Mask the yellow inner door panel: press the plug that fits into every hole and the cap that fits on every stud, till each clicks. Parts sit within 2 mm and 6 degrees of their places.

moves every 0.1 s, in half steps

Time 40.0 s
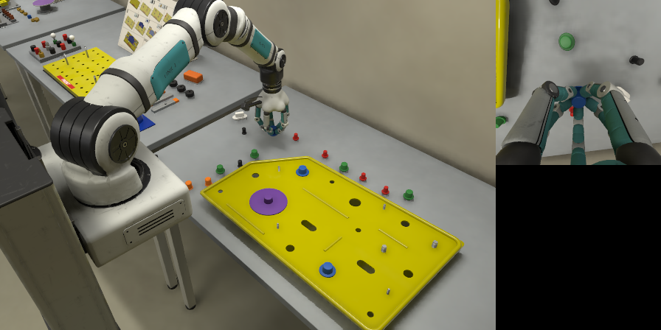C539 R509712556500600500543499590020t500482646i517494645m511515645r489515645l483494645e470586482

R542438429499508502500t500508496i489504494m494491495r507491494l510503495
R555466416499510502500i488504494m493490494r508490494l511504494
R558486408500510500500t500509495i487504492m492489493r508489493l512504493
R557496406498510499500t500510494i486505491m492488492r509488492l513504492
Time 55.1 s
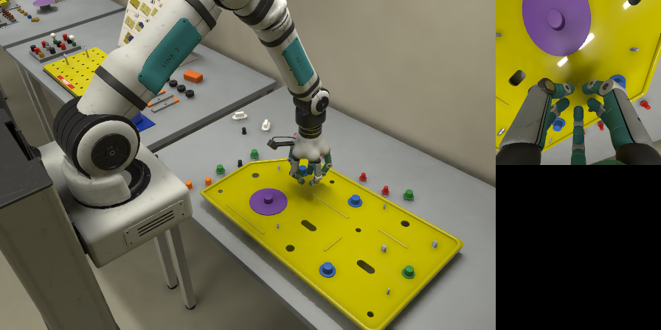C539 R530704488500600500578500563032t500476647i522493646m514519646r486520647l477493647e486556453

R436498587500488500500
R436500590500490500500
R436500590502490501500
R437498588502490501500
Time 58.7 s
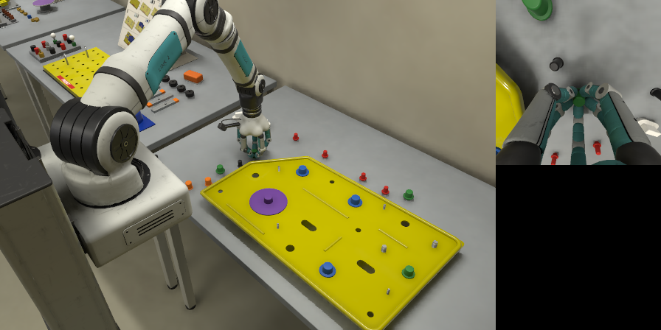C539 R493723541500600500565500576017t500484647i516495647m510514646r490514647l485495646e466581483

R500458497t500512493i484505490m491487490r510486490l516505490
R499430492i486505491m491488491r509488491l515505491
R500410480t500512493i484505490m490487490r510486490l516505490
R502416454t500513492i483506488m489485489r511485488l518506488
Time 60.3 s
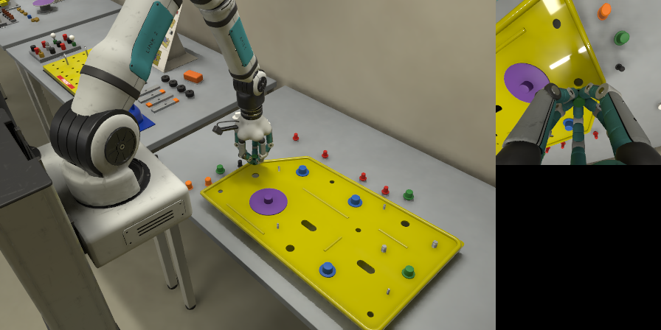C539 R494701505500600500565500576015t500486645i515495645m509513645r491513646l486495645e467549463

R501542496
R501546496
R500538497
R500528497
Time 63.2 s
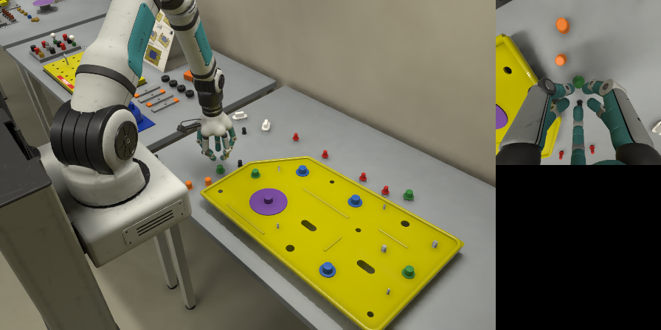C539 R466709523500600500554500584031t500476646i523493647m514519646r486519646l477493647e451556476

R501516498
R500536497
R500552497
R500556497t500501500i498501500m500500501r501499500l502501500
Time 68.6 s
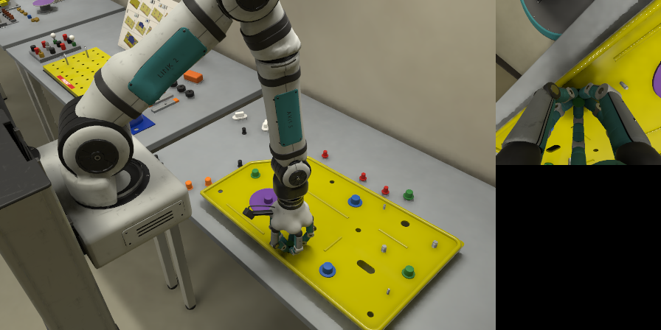C539 R515715434500600500579500561014t500485645i514495645m509512645r491512645l485495646e496552428

hold
hold
R498510499t500507496i489504494m493491494r507491494l512504494
R498502499t500501500i499500500m500499500r500499500l501500500
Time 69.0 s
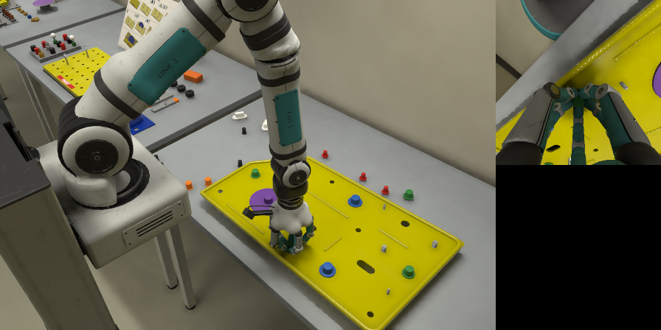C539 R515715434500600500579500561015t500485645i514495645m509512645r491513645l485495646e496552428

R498500499t500499500i501500500m500501500r500501500l499500500
R498496499t500501500i499500500m500500499r501500500
R498478499t500500499i499500499m500500499r500500499
R495462504i500500499l500500499
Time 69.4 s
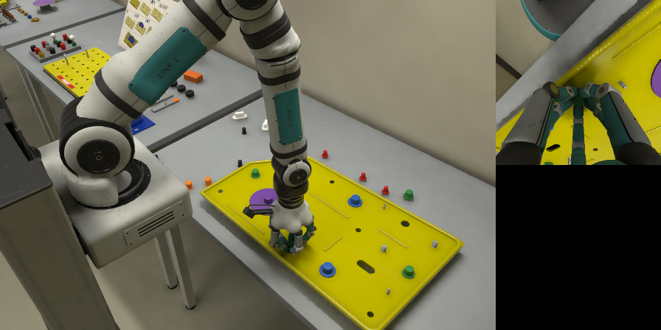C539 R515713434500600500579500561018t500483646i516495646m510514645r490514646l484494646e495551427

R473450523500496500500t500496499i504499499m502503500r498503499l497499499
R450452545500492500500t500495500i505499500r497504500l495498500
R435470561500488500500t500495501i505499501m503504501r497504501
R426490570500486500500i504499501m502503501l496499501
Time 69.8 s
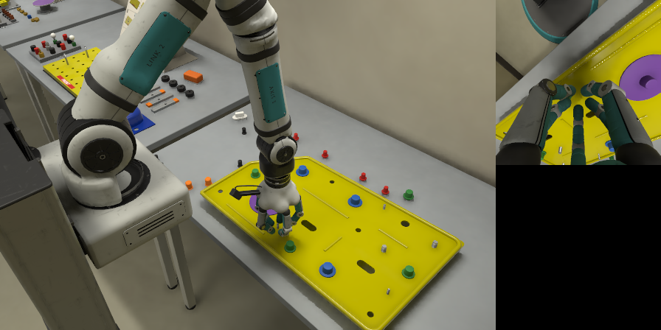C539 R506704443500600500576500565025t500479645i520494645m512516645r488517645l480493645e485542433

R424500573502486501500t500498501r499502501
R424502573502484501500i502499501
R424500573502482501500t500499501m501501501r499501501
R422500572502482501500
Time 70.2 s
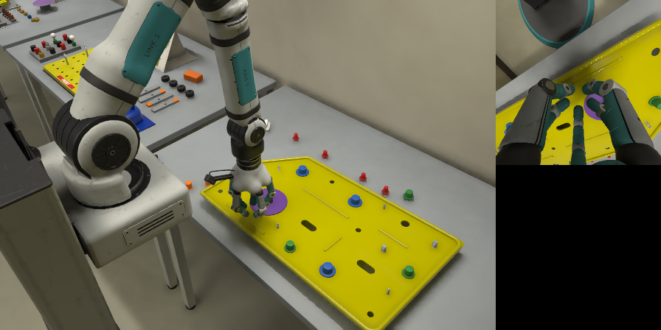C539 R490704459500600500567500574029t500477646i522493646m513518646r487518646l478493646e475542446

R422500572500482500500
R424500573500482500500
R424500573502482501500
R425502571502484501500
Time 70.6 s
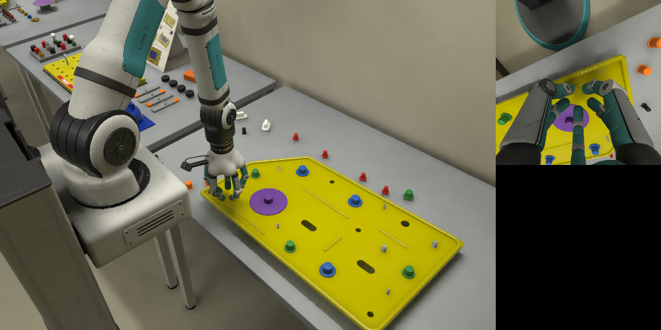C539 R473704476500600499557500582030t500477647i522493647m514519647r486519647l478493646e462542458

R425502571502484501500
R424502573502484501500
R424506573502484501500
R425510571502484501500
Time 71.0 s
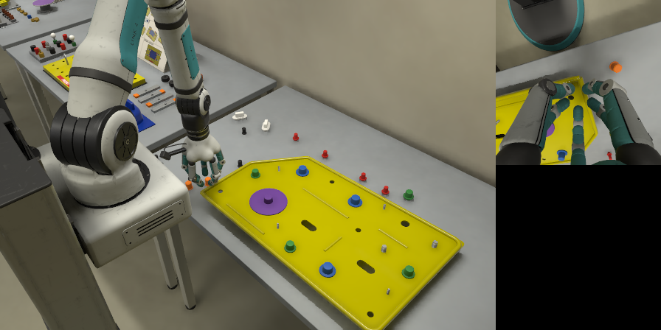C539 R457705492501600499546500589030t500477647i522493647m514519647r486519647l478493646e448544466

R431512566502486501500
R437514558502490501500
R455512541502494501500
R472508524502496501500
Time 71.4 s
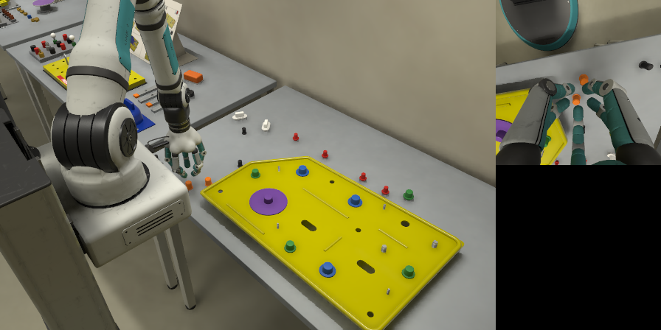C539 R444709505501600500539500592030t500477647i522493647m514519647r486519647l478493646e439549473

R487502510
hold
hold
hold
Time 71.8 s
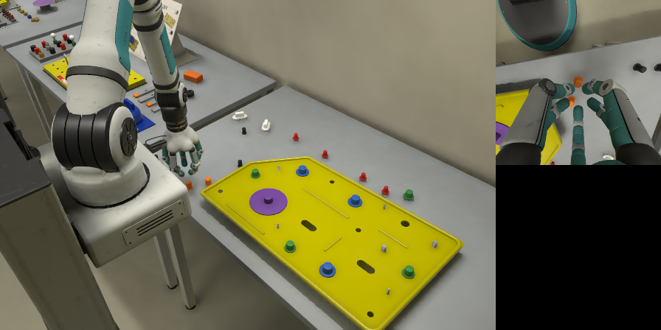C539 R442709506500600500538500592030t500477647i522493647m514519647r486519647l478493646e438550474

hold
hold
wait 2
R501518496
R501538496
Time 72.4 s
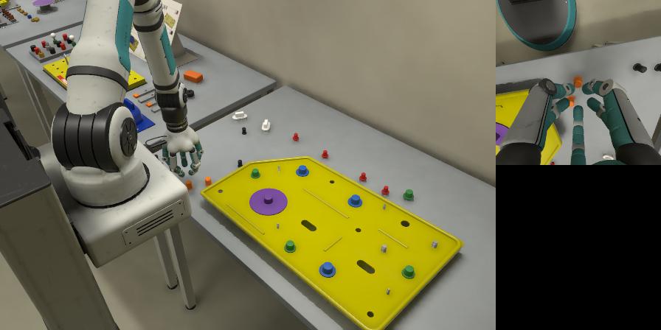C539 R442710506500600500538500592030t500477647i522493647m514519647r486519647l478493646e438551475

R500554497
R501560498t500502500i499500500m499499500r501499500l500500501
R500550497t500505500i495501500m497496500r503496500l504501501
R500530497t500505500
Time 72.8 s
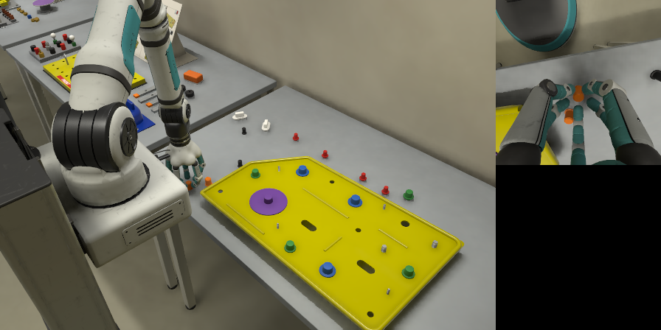C539 R442723506500600500538500592027t500479647i521493647m513518647r487518647l478493647e439561482

R500512497t500505500i495502500m497496500r503496500l505502500
Rt500505500i495502500m497496500r503496500l506502500
Rt500502499i497501499m498497499r502497499l504501498
Rt500508496i490504494m493491494r507491494l511504494
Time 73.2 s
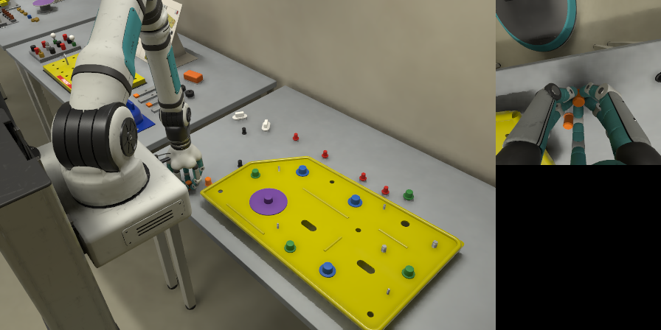C539 R442724506500600500538500592017t500484647i516495647m510514647r490514647l484495647e439562482

R500494497t500513492i483506489m489485488r511485489l517506489
R500476497t500514492i482506489m488484488r512484488l518506489
R501454496t500515491i481506488m488482487r512483487l519507488
R506424492500502500500t500515491i481506487m488481486r512482486l519507487
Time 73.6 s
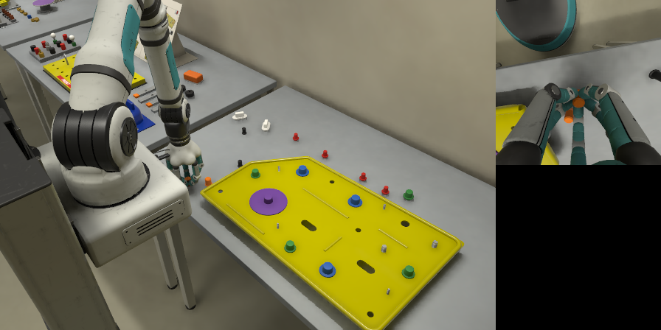C539 R442720506500600500538499592013t500486646i514496645m509513646r492512646l487495645e439558480

R517406487499506502500i480506487
R542414474499510502500
R568438458500510500500
R588466448500512500500
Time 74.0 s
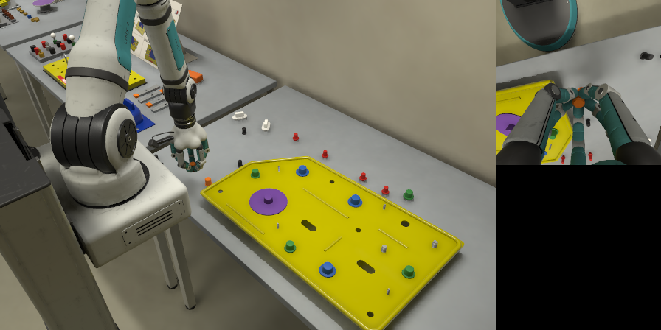C539 R451702501500600501543500590013t500486646i514496645m509512646r492512645l487495645e444544467

R594486443498512499500
R596496441498512499500
R596500441498514499500
R596500441500516500500
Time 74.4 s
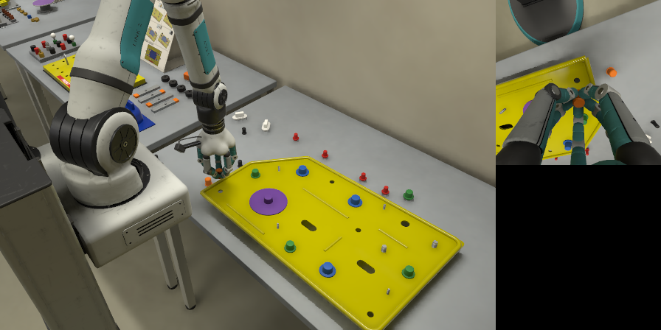C539 R469701490499600500551500586013t500486646i514496645m509512646r492512645l487495645e457541460

R597500443501516498500
R598500441500516497500
R597500440498516499500
R596500441498516499500
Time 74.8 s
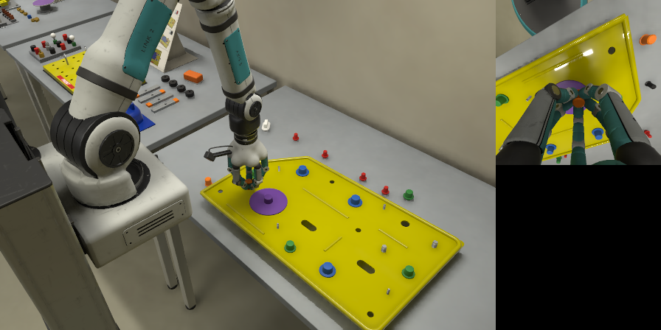C539 R493701476499600500562500578013t500486646i514496645m509512646r492512645l487495645e470542451

R597500443498516499500
R597500443500516497500
R597498442500516497500t500516490m489480486l518508487
R596498441498516499500
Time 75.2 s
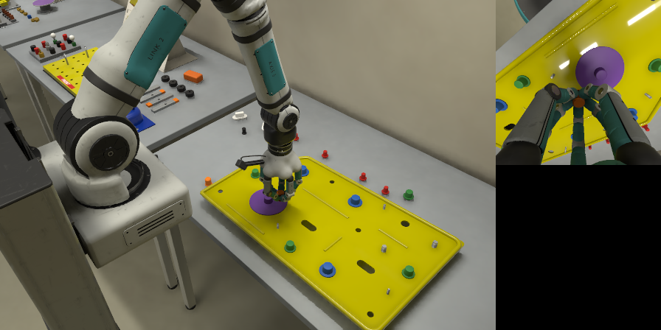C539 R511701466500600500570500571013t500486646i514496645m509512646r492512645l487495645e481544442

R596500441500514500500
R596500441500514500500
R596500441498516499500
R596498441500514497500
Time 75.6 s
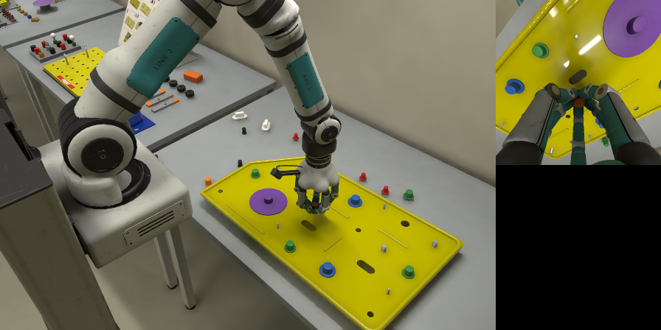C539 R535701452499600500579500562013t500486646i514495645m509512646r492512645l487495645e491548432

R594500443500514497500
R596498444498514499500
R594498443498512499500
R592500443500510500500
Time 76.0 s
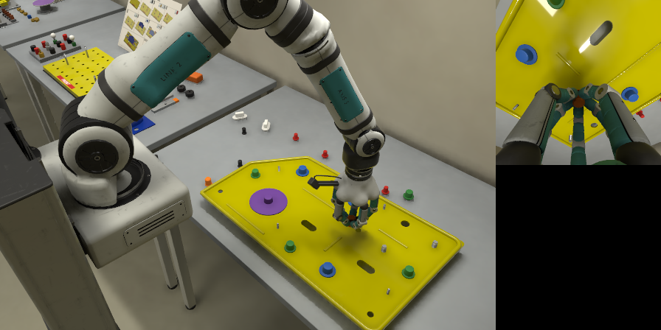C539 R553701441499600500584500555013t500486646i514495645m509512646r492512645l487495645e499555424

R586500447500510500500
R571498458500508497500
R550498470500504497500
R525498483
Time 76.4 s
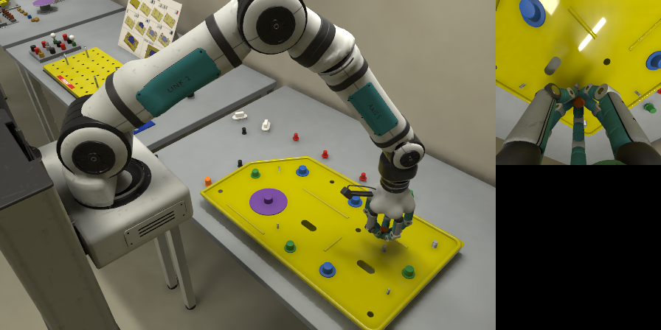C539 R571701431500600500587500549013t500486646i514495645m509512646r492512645l487495645e505562419

Ri480505487r511482487l517508488
hold
hold
hold
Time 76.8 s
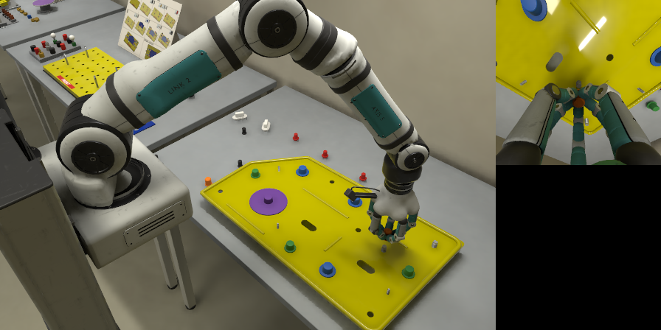C539 R573701429500600500587500549013t500486646i514495645m509512646r492512645l487496645e505563418

hold
R496498502
hold
hold
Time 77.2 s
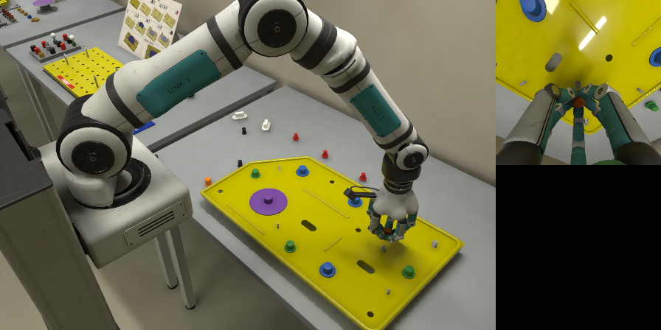C539 R573701430500600500587500549013t500486646i514495645m509512646r492512645l487496645e505562418

hold
R498508499
R498520499
R498528499
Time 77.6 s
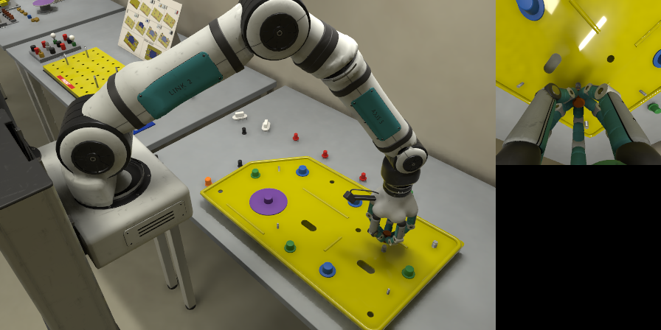C539 R573704430500600500587500549013t500486646i514495645m509512646r492512645l487496645e506564419

R498530499t501516490i480506487m488480485l517507489
R498526499
R497520498
R498518499
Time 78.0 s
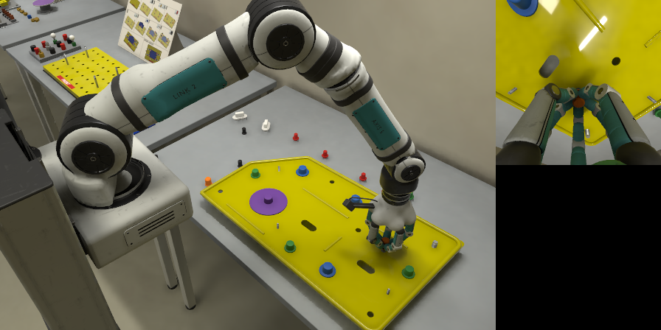C539 R573710429500600500587500549013t500486646i513495645m509512646r492512645l487495645e508568419

R498520499
R497520500
R497518500
R498516499
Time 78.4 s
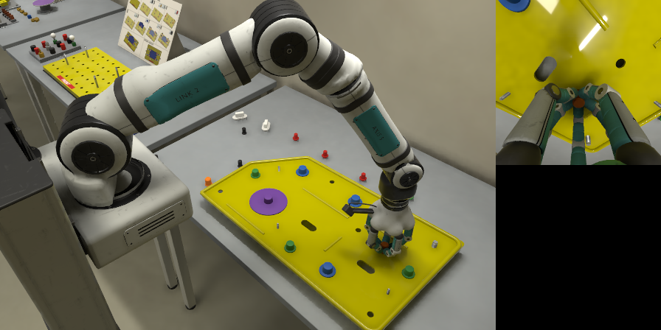C539 R573714430500600500587500549013t500486646i513495645m509512645r492512645l487495645e510571419

R498514499
R497514500
hold
Rt500515491i480507487m486482486r513482486l520507486
hold
Rt500512493i485505490m490486490r510486490l515506490
R497506500t500504498i494502497m497495497r503495497l505502497
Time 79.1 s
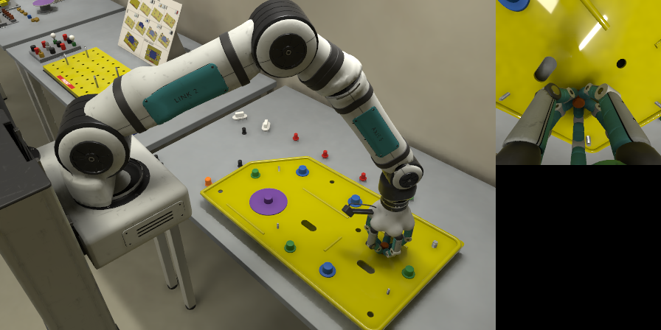C539 R573714429500600500587500549013t500485646i514495645m508512645r492512645l487495645e510572419

R497500500t500499500i500499500m501500500r499500500l499500500
R497498500m501500500
R497494500i501500500m501500500r500501500
R497476500t500500499m501500500r500501500l500500499
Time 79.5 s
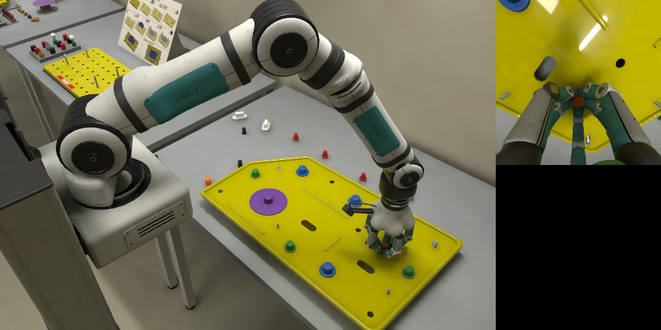C539 R573714430500600500587500549017t500483646i515494645m510513646r490513646l485494646e510571419

R495458506t500498499i503500499m502502499r499502499l498500499
R490450537t500497499i503499499m502503499r498502499l498500499
R483456574t500498500i501500500m501501500r499501500l499500500
R477474598t500499501i501500501m500501501r499501501l498500501
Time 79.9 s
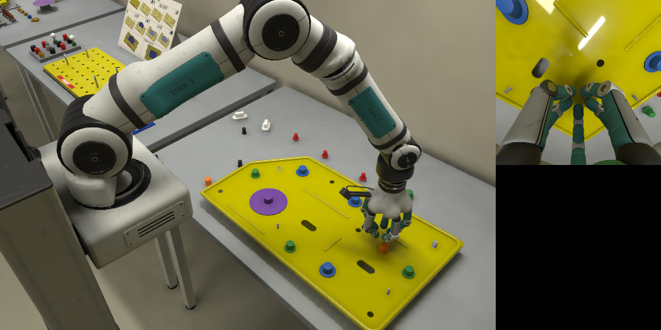C539 R572706435500600500587500549021t500481645i517494645m511515645r489515645l483494645e506565423

R476490607i501500501m500501501r499501501
R475500608500498500500t500499501i501500501l498500501
R476500607i501500501
R476500607i501500501
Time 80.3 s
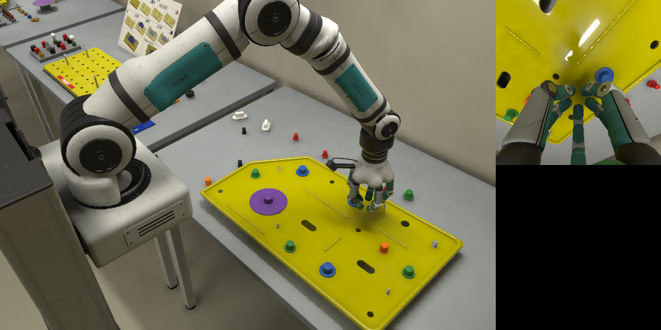C539 R566704462500600499587500550023t500480646i519494646m511516646r489516646l481494646e502566436

R478498608502498501500
R476500607
R476500607500498500500
R476500607501498498500
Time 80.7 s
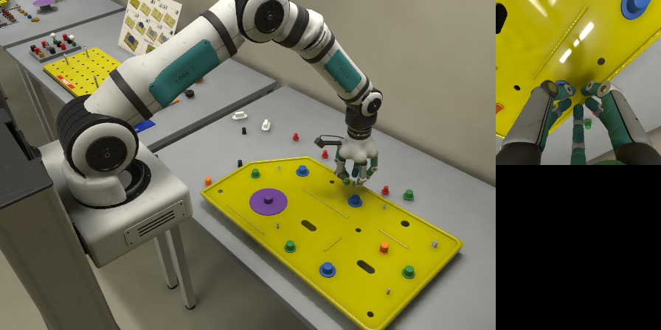C539 R561704485500600499586501551023t500480647i519494647m511516646r488516646l481494646e499570448

R478498608503498500500
R476500607502498501500
R476502607
R476504607501498498500
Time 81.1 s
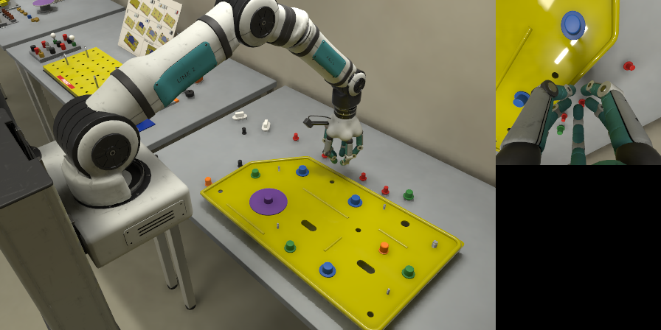C539 R556705509500600499586501552024t500480647i519494647m511516646r488516646l481494646e495578459

R477508605
R479512599
R482514589502498501500
R485512564
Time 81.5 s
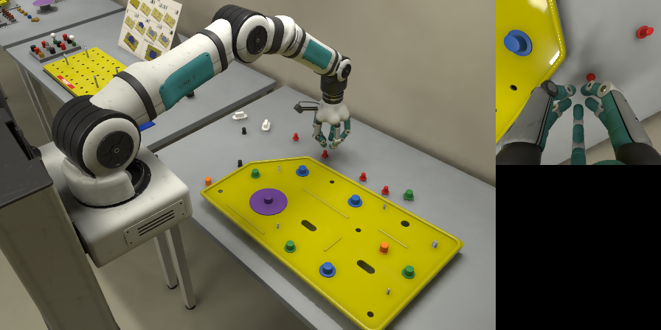C539 R552708532500600499585501553024t500480647i519494647m511516646r488516646l481494646e491593469

R490508537
R495502516
hold
hold
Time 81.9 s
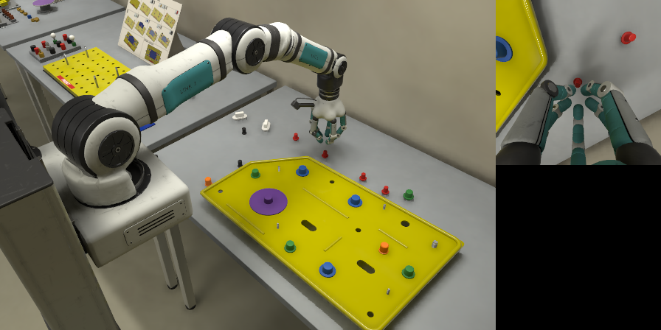C539 R550709537500600500585500553024t500480647i519494647m511516646r488516646l481494646e489598471

hold
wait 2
R501498496
R502498494
hold
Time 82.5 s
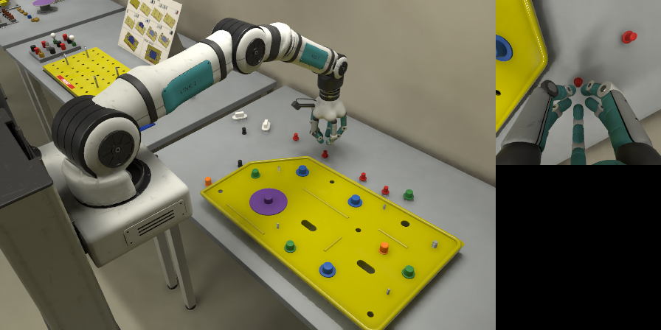C539 R551709537500600500585500553024t500480647i519494647m511516646r488516646l481494646e490598471

hold
R498496496
hold
R500506497
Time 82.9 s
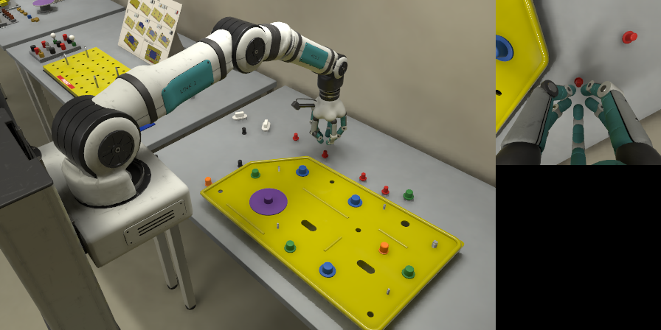C539 R551709537500600500585500553024t500480647i519494647m511516646r488516646l481494646e490598471

R500524497
R498544496
R500556497
R500554497t500503500i497501500m499498501r501498501l502501501
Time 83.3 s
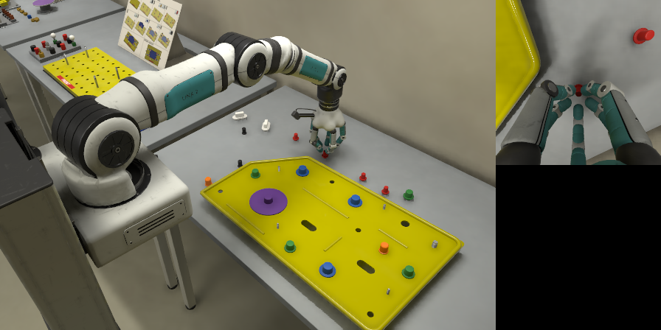C539 R551718537499600500585501553024t500480647i519494647m511516646r488516646l481494646e490606471

R500538497t500505500i495502500m497495501r502497501l506502501
R500518497t500505500m498496500r503496500l505501500
Rt500505500i495502500m496495500r504495500l506502500
Rt500505500i495501500m497496500r504495500l505501500
